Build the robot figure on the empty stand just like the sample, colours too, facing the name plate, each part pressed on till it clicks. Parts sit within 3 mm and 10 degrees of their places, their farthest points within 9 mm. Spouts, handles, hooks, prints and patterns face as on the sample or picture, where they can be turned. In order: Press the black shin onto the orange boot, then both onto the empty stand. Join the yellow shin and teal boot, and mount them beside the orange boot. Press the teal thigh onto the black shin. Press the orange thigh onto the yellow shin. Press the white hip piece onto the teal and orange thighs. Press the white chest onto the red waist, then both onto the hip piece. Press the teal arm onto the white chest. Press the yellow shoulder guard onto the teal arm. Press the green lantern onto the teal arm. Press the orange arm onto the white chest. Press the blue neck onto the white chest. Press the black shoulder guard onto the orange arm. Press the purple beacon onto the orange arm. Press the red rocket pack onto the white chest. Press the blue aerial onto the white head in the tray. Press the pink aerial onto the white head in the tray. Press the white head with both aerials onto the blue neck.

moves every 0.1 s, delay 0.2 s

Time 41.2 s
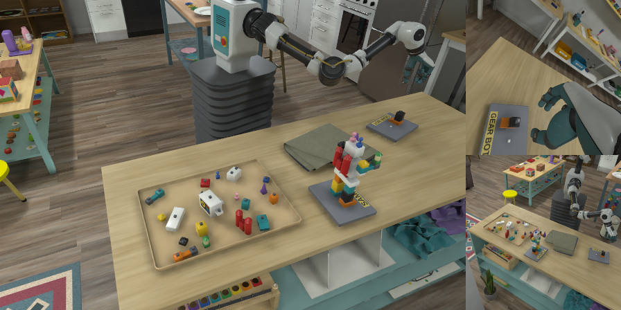C538 R690640564492600498599508510041t516519625i524574626m506575625r490540566l478539560e598627554

R494471496500516497500
R494474497500515497500
R494476497500514496500
R495479498500511497500
R496488499500506498500
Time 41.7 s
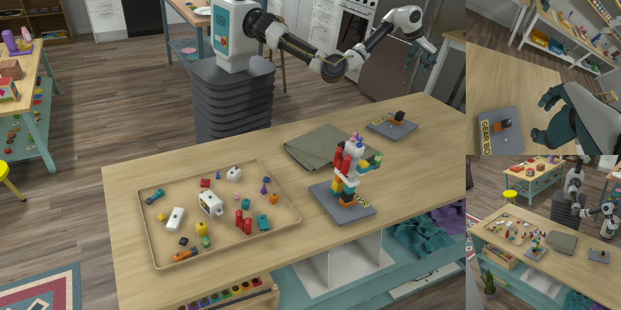C538 R688626562498600499598502482041t516519625i524574626m506575625r490540566l478539560e601625556

hold
R498499500500500500500
hold
hold
B496500493
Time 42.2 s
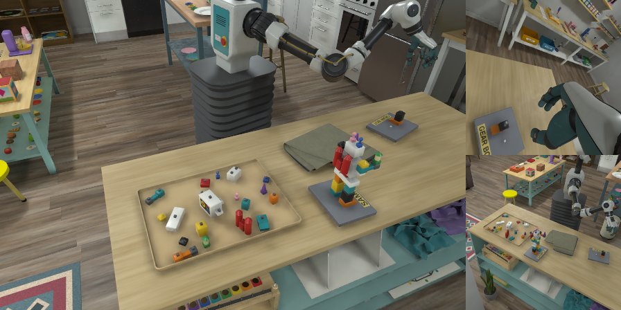C538 R687624562499600499597501476041t516519625i524574626m506575625r490540566l478539560e601625556

B487500478
B476501461
B467501447
R493495497 B461502438
B458502434
